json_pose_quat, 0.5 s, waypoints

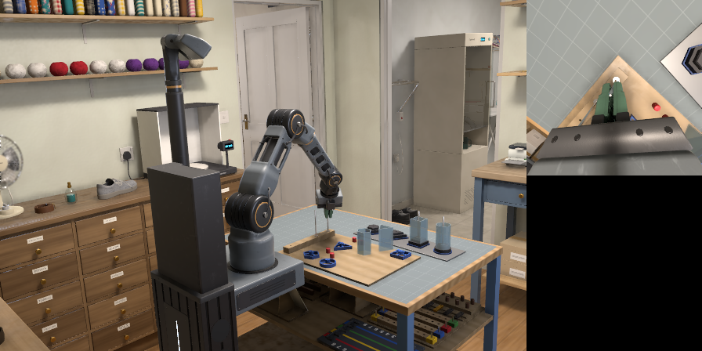R 564 135 110, 28 34 -90, 78 -62 0, 4. Base. Camera -852 -1131 695, 64 74 -22, 75 -66 -6
{"arm": {"position": [0.564, 0.135, 0.110], "rotation": [0.095, -0.878, -0.423, -0.203], "gripper": 0.004}, "base": [0.000, 0.000, 0.000]}

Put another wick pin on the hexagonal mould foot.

{"arm": {"position": [0.586, 0.115, 0.160], "rotation": [0.094, -0.880, -0.418, -0.206], "gripper": 0.000}}
